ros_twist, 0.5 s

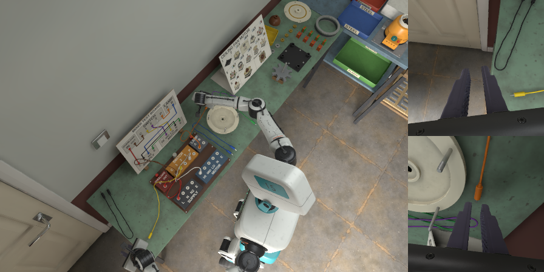R 544 -537 59, -2 -44 -90, 100 -4 0, 16. L 552 398 194, 50 1 -86, 0 -100 0, 20. Base. Camera 245 379 1825, 12 -37 -92, -91 -41 5

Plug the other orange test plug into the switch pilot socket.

right_twist: {linear: {x: 0.002, y: -0.006, z: -0.038}, angular: {x: 0.00, y: 0.00, z: 0.00}}
right_gripper: {position: 0.016}
left_twist: {linear: {x: 0.000, y: 0.000, z: 0.000}, angular: {x: 0.00, y: 0.00, z: 0.00}}
left_gripper: {position: 0.020}
cmd_vel: {linear: {x: 0.000, y: 0.000}, angular: {z: 0.000}}
